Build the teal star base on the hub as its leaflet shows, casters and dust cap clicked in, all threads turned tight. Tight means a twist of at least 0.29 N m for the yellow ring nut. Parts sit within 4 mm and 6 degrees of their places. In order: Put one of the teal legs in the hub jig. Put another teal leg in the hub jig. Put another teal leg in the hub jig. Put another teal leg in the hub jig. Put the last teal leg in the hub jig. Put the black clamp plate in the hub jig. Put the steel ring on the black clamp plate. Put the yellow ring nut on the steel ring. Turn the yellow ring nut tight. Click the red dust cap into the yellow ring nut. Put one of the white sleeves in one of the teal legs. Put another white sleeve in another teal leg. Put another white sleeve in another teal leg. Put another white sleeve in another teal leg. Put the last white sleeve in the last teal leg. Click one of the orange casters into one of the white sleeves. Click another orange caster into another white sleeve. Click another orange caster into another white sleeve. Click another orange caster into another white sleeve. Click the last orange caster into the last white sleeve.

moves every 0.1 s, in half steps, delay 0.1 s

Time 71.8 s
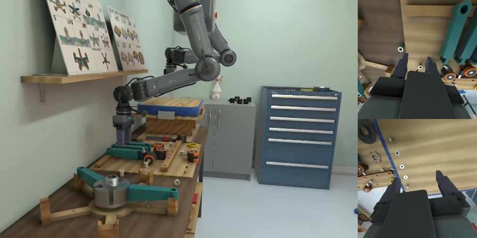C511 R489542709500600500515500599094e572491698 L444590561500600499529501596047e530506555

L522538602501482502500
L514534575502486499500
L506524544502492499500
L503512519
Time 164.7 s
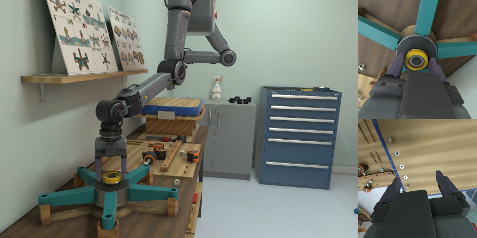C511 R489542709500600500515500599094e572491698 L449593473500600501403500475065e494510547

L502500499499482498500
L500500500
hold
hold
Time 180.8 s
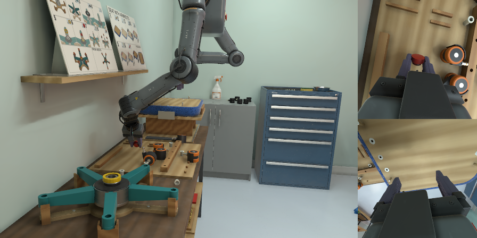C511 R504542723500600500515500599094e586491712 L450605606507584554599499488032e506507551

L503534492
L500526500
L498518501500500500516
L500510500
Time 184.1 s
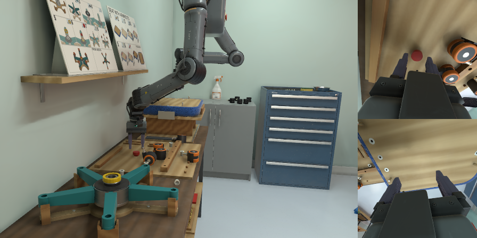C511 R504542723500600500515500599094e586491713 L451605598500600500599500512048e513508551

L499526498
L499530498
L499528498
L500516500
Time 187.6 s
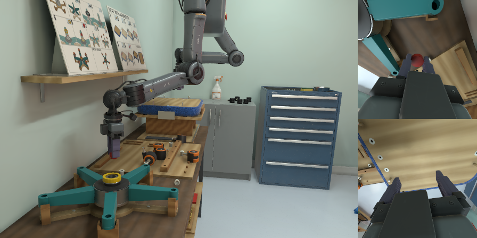C511 R504542723500600500515500599094e586491712 L441589517500600500441500581032e512511565

L514482375499414498500
L517482375499416498500
L519486387498422501500
L520492404498434501500
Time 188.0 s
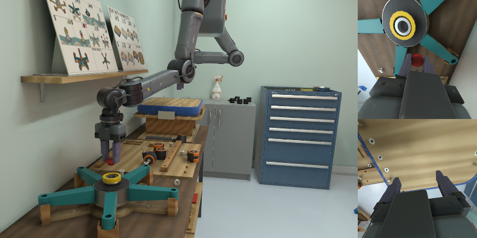C511 R504542723500600500515500599094e586491712 L445585490500600501404500527032e502508556

L517498433499454498500
L510500460499474498500
L503502482497488500500
L500502494
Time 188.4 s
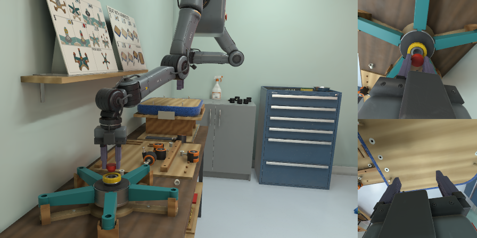C511 R504542723500600500515500599094e586491712 L449584474500600500401500490032e497504547

hold
hold
hold
hold
L501512502
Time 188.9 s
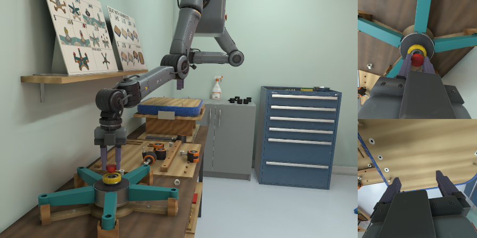C511 R504542723500600500515500599094e586491713 L449585473500600499401500488032e497504546

L503522500503500500500
L500524500
L499518498
hold
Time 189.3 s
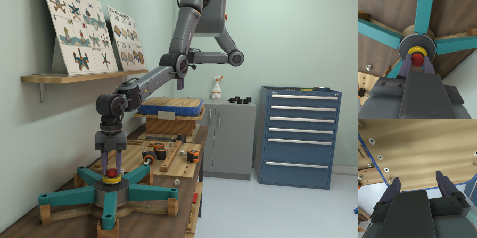C511 R504542723500600500515500599094e586491713 L449589473500600501401500488032e496503545

L501502502
hold
hold
L500510500
L500518500
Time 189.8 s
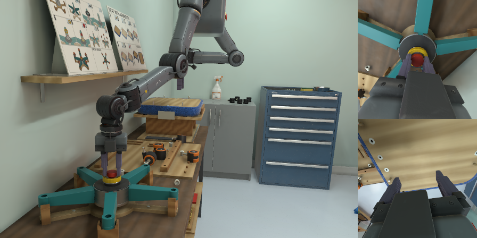C511 R504542723500600500515500599094e586491713 L449589473500600500401500488032e496503545

L500520500
L500526500
L500528500
L500526500
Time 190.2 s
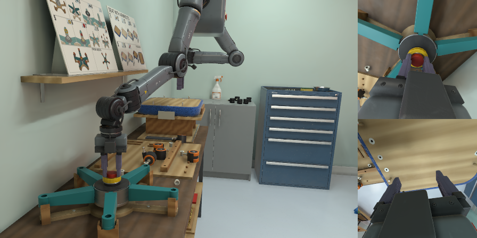C511 R504542723500600500515500599094e586491712 L449590474500600501401500488032e495502544

L500516500
L500506500
L500502500
hold
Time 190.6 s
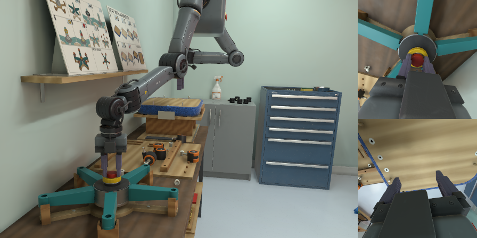C511 R504542723500600500515500599094e586491712 L449590474500600500401500488032e495503544

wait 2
L500498500
L500496500
L500496500
hold
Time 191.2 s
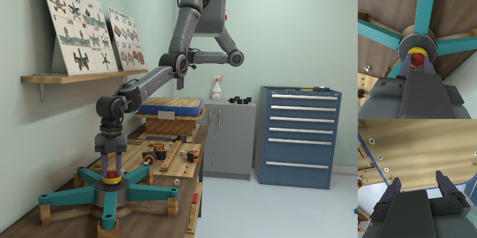C511 R504542723500600500515500599094e586491713 L449590474500600500401500488032e495503545

hold
hold
L500494500
L500490500
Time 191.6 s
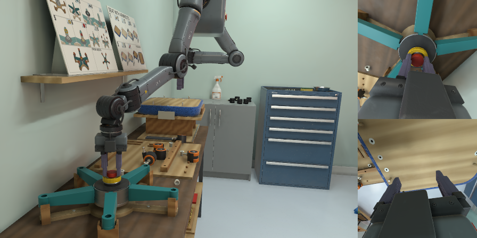C511 R504542723500600500515500599094e586491713 L449590474500600500401500488032e495503545

L500500500
L500514500
L500520500
L500520500
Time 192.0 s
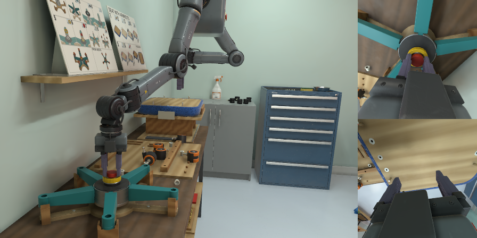C511 R504542723500600500515500599094e586491713 L449590474500600501401500488032e495503545

L500524500
L500530500
L500532500
hold
hold
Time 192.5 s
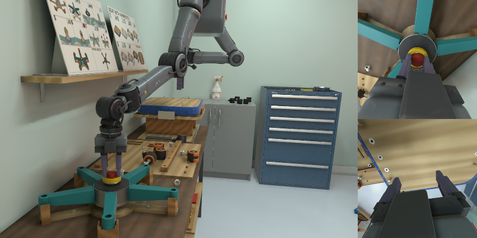C511 R504542723500600500515500599094e586491712 L449590474500600501401500488032e495502544

L500530500
L500524500
L500518500
L500510500
L500504500
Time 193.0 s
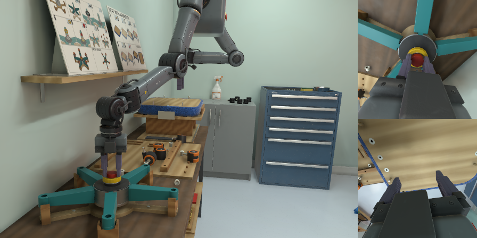C511 R504542723500600500515500599094e586491712 L449590474500600501401500488032e495503544

L500502500
hold
hold
L500498500
L500496500
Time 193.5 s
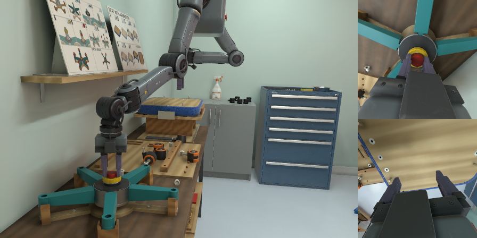C511 R504542723500600500515500599094e586491713 L449590474500600500401500488032e495503544

L500496500
hold
hold
hold
L500508500
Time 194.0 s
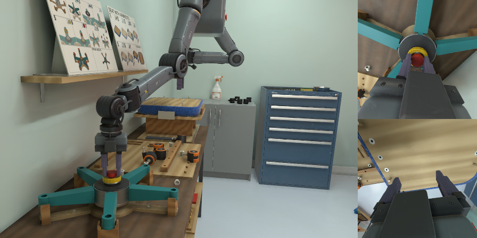C511 R504542723500600500515500599094e586491713 L449590474500600500401500488032e495503545

L500514500
L500506500
L500502500
L500500500
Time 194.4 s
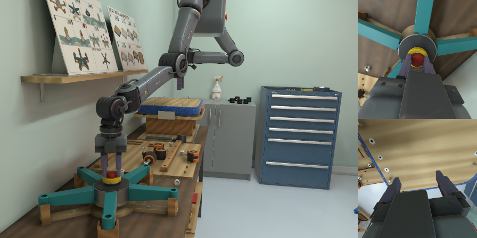C511 R504542723500600500515500599094e586491713 L449590474500600500401500488032e495503544

hold
hold
L500500500500500500510
hold
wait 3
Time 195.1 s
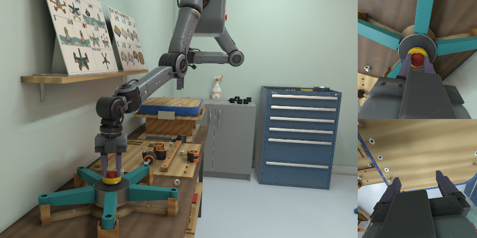C511 R504542723500600500515500599094e586491713 L449590474500600500401500488039e495503544

hold
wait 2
L500484500500500500460
L500468500500498500460
L500468500500486500460
